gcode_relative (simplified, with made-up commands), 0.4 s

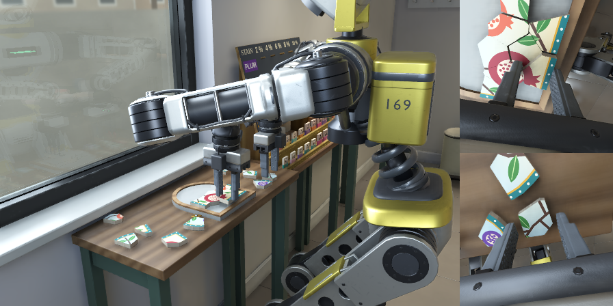R 281 -185 30, 0 0 -100, -16 -99 0, 50. L 322 32 39, 2 0 -100, -99 17 -2, 36. Base. Camera -106 953 488, 39 -86 -32, -91 -40 -3

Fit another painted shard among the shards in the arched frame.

T1 G91 G1 X-0.1 Y-0.4 Z-7.1
T2 G91 G1 X-0.1 Y-0.6 Z-3.6 A-0.5 B-3.9 C0.0 S31.8
